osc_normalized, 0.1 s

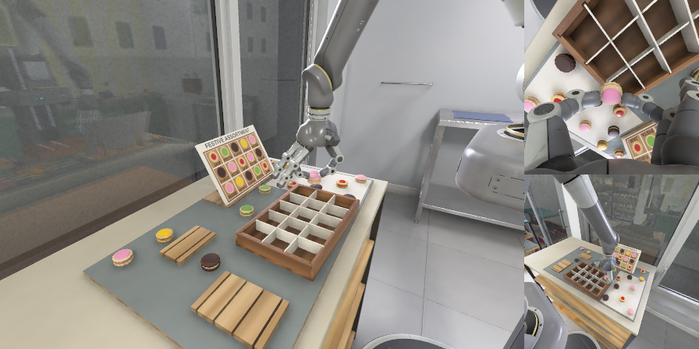R 499 66 95, 0 0 -100, 54 84 0, 32, tips 0 -29 158, 30 115 165, 0 26 160, -30 115 164. Base. Camera 123 677 414, 64 -65 -41, -72 -69 -1

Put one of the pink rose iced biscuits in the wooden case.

[0.042, 0.042, -0.044, 0.002, -0.002, -0.024, 0.63, 0.000, 0.000, 0.000, 0.000, 0.000, 0.000, 0.000, 0.000, 0.000, 0.000, 0.000, 0.000, 0.000, 0.000, 0.000]
